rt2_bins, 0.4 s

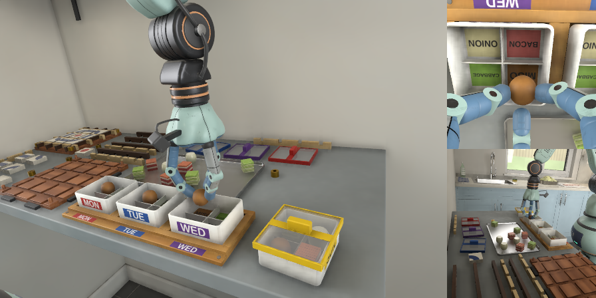R 343 -24 920, -1 0 -100, 25 97 -1, 21, tips 0 -20 147, 19 12 147, -12 7 144. Base. Camera 63 -368 1146, 66 67 -34, 68 -73 -11

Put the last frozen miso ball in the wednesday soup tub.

0 128 128 128 128 128 128 186 128 119 128 136 133 128 120 133 129 128 128 128
